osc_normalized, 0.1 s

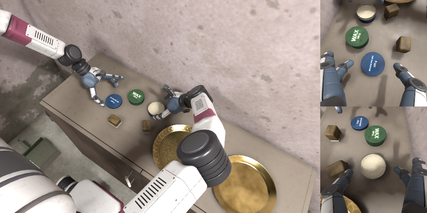R 662 -66 55, -5 64 -76, 99 11 3, 97, tips 0 -59 146, 23 92 138, 0 56 147, -23 96 134. L 580 166 65, 14 -56 -81, -99 -15 -7, 96, tips 0 58 145, 23 -94 137, 0 -56 147, -23 -91 139. Camera 231 -312 837, 46 27 -84, 55 -84 3

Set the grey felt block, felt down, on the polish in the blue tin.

[-0.012, -0.079, 0.054, 0.034, 0.005, -0.036, -0.57, 0.000, 0.000, 0.000, 0.000, 0.007, -0.010, 0.000, 0.000, 0.000, 0.000, 0.007, -0.004, -0.029, -0.105, 0.013, -0.033, -0.014, 0.059, -0.23, 0.000, 0.006, 0.000, 0.000, 0.000, 0.000, 0.000, 0.035, -0.001, 0.000, 0.000, 0.000]
